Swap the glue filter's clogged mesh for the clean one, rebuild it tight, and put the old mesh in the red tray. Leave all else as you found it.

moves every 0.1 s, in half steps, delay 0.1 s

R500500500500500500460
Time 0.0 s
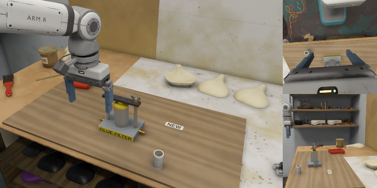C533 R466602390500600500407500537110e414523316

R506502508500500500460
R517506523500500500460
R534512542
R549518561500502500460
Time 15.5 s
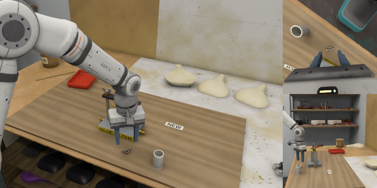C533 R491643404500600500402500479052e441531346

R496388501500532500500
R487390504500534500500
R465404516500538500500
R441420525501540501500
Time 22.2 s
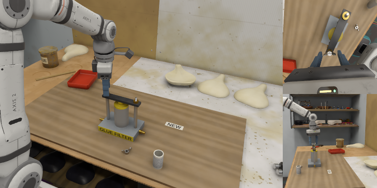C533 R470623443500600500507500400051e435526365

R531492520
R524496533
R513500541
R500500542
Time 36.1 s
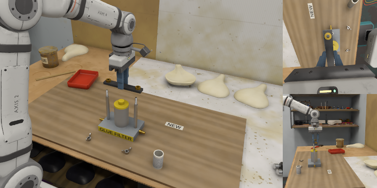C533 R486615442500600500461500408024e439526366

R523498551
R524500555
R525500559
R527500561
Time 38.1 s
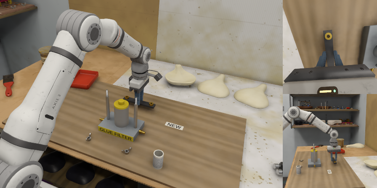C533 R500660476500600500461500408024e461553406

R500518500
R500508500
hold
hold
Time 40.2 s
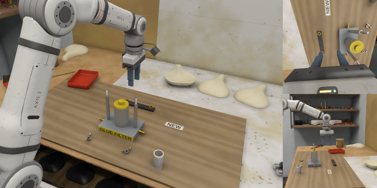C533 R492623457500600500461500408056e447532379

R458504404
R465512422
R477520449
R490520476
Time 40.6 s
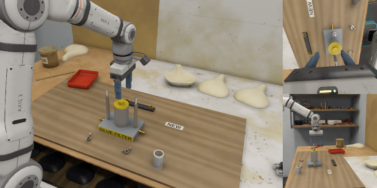C533 R485624440500600501461501408072e440527368

hold
hold
R500500500
hold
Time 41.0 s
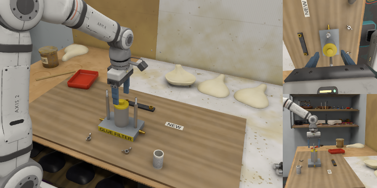C533 R484626437500600500461500408072e440527366

R500510500
R500524500
R500540500
R500554500
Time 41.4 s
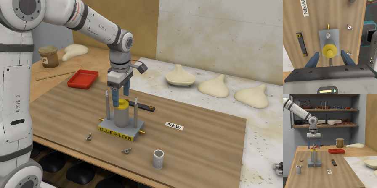C533 R484631437500600500461500408072e441527368

R500554500
R500546500
R500530500
hold
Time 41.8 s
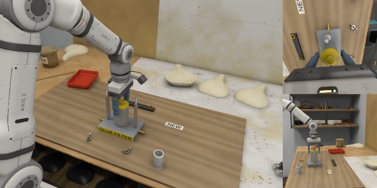C533 R484640437500600500461500408072e443529371

hold
hold
R500498500500500500474
hold
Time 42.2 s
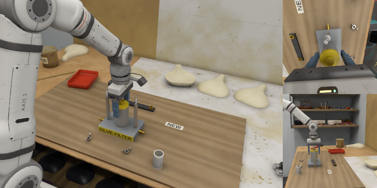C533 R484641437500600500461500408069e444529372

hold
hold
hold
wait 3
R500482500
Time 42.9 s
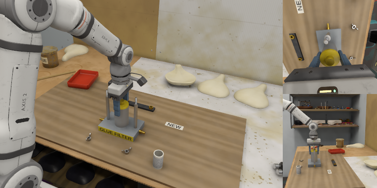C533 R484641437500600500461500408056e444529372

R500460500
R500436500
R499422499
R497414497
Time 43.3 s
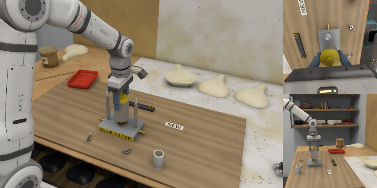C533 R484630437500600500461500408056e440527367

R494416489
R482438456
R468464422
R456494400
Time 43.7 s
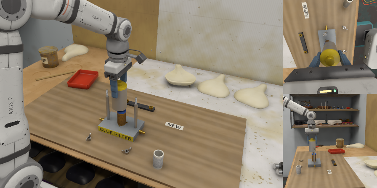C533 R481618432500600500461500408056e436525360

R456518402
R468558428
R479588456
R492606483
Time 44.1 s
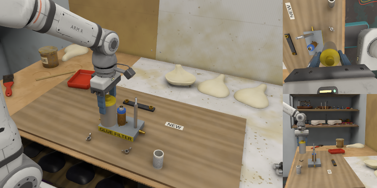C533 R474625414500600500461500408056e427523346

R497604494
R500584497
R500560500
R500534500
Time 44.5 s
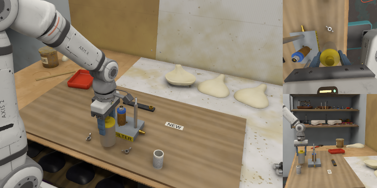C533 R473646413500600500461500408056e434524356

R500520500
hold
R500504500
hold
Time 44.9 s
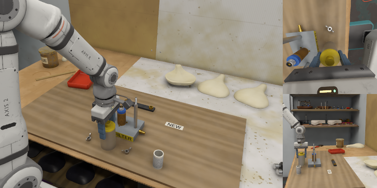C533 R473648413500600500461500408056e435524358

hold
R499502499
R499500499500500500513
hold
hold
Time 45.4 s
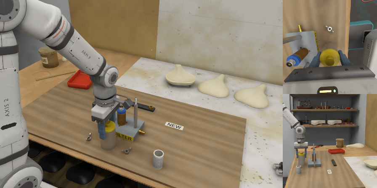C533 R473648413500600500461500408066e435525357

hold
R501496501
R500484500
R500466500
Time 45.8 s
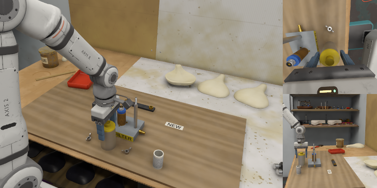C533 R473647413500600500461500408069e435524357

R499440499
R501424504
R513426527
R525444554500500500481
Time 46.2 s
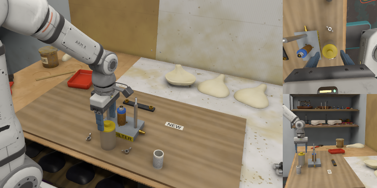C533 R474633414500600500461500408069e430523350

R535472578
R538492589
R537506582
R531514568
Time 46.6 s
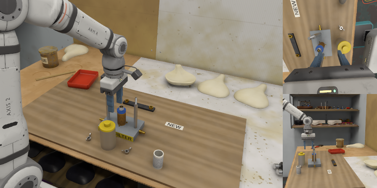C533 R481630431500600499461499408050e438526363

R518522541
R508526523
R503518508
hold
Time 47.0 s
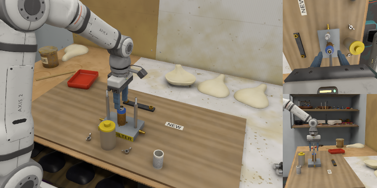C533 R484634437500600500461500408050e442528369

hold
hold
R501512499
R501526499
R500534500
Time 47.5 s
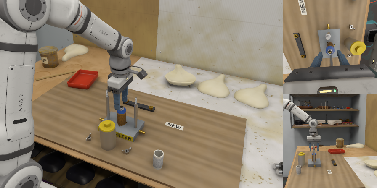C533 R484636437500600500461500408050e442528370

R499530499
R499518499
hold
R500500500
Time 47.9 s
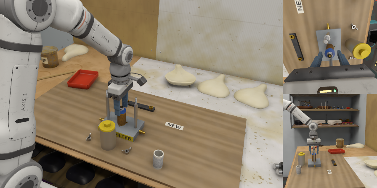C533 R484641437500600500461500408050e443529372

R500500500500500500480
hold
hold
hold
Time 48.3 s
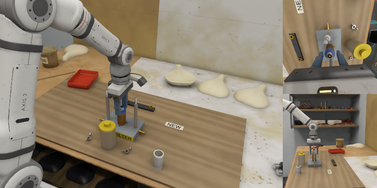C533 R484641437500600500461500408036e444529372

hold
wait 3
R500486500
R500472500
R500464500
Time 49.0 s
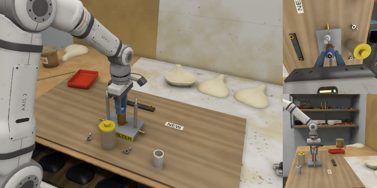C533 R484639437500600500461500408034e443528371

R501464501
R504468507
R507474516
R513486530
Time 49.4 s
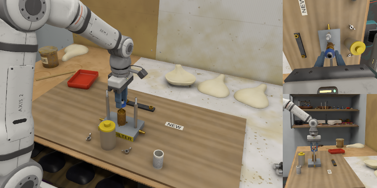C533 R484633438500600500461500408034e442528369

R518494541
R524498552
R525500559
R525504562
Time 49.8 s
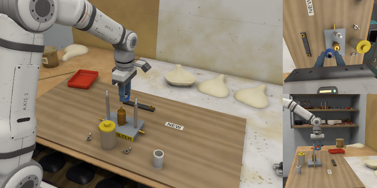C533 R487631446500600500461500408034e445530375

R525508559
R523522551
R517538540
R511562525
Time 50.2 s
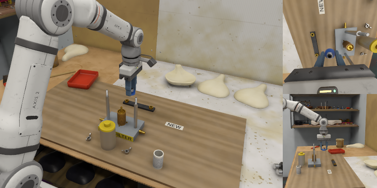C533 R492633458500600499461499408034e450535385

R507580513
R503594506
R501594501
R500578500
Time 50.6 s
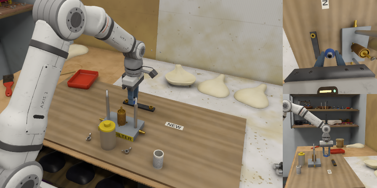C533 R494649461500600500461500408034e455541393

R500556500
R499534499
R500520500
hold
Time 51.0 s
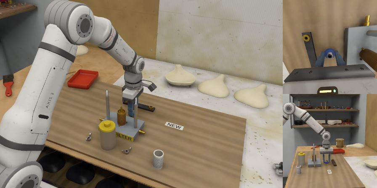C533 R494661462500600500461500408034e458545398

hold
R500500500
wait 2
R500504500
R500508500
R500500500
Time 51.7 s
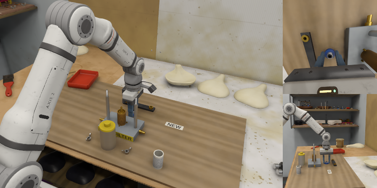C533 R494663461500600500461500408034e458546398

hold
hold
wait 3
R500500500500500500513
hold
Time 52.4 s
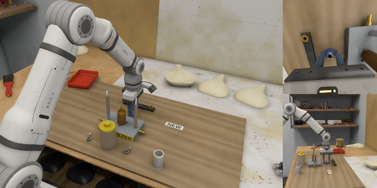C533 R494663461500600500461500408034e458546398

hold
hold
R500498500
R500484500
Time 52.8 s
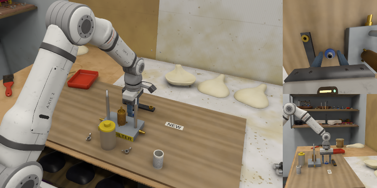C533 R494663462500600500461500408047e458546398

R500464500
R500436500
R500414500
R499398496
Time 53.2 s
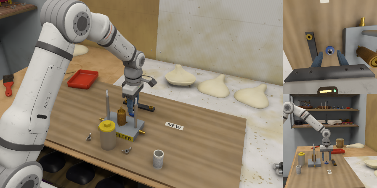C533 R494654462500600500461500408047e456543396

R496394490
R484412465
R470440433500500500503
R462468411
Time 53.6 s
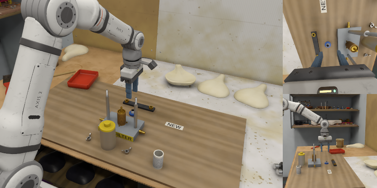C533 R491633455500600500461500408047e449534382

R459490405
R465512422
R476528445
R489536472
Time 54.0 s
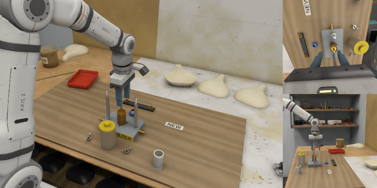C533 R485633440500600501461501408050e443528371

R496536490
R499524499
hold
hold
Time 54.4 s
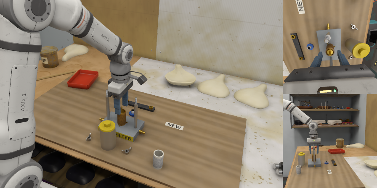C533 R484640437500600500461500408050e443529371

hold
R500512500
R500526500
R500534500
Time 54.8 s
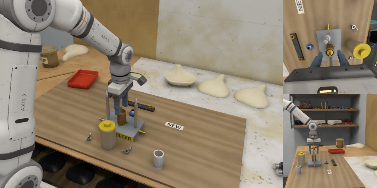C533 R484642437500600500461500408050e444529373

R501530501
R500518500
hold
hold
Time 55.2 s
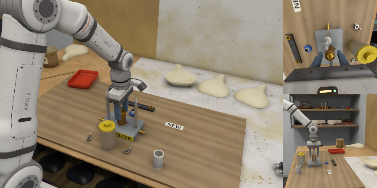C533 R484646437500600500461500408050e445530375

R500498500500500500473
hold
hold
hold
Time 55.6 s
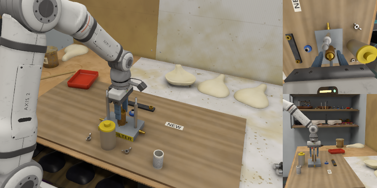C533 R484646437500600500461500408036e445530375

hold
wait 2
R500492500
R500486500
R500478500
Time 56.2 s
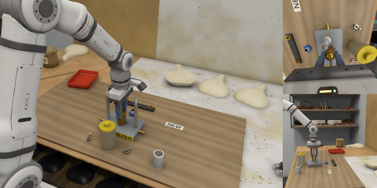C533 R484646437500600500461500408032e445530374

R500476500
R500480500
hold
R500492500
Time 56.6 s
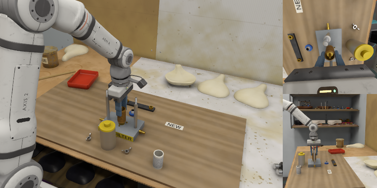C533 R484643437500600500461500408032e444529373

hold
R500492500
R500478500
R500458500
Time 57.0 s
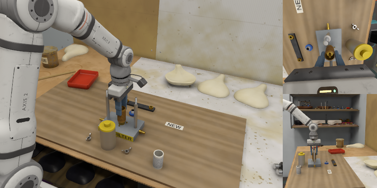C533 R484642437500600500461500408032e444529373

R500440500
R500428500
R499418504
R497420517
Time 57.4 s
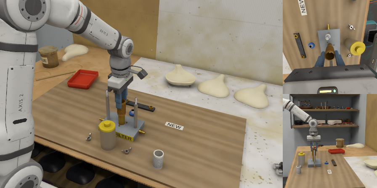C533 R484632437500600500461500408032e441527368

R489452551
R480492588
R469514610
R462516612
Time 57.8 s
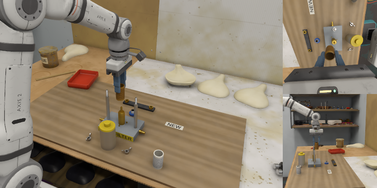C533 R481622450500600499461500408032e441529375

R452512605
R445512600
R436514597
R432514593
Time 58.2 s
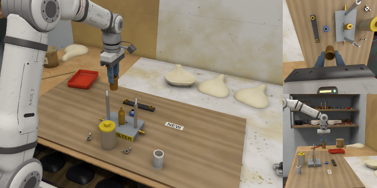C533 R470625471500600499461500408032e441536390

R428512589
R426510588
R425512589
R426512590
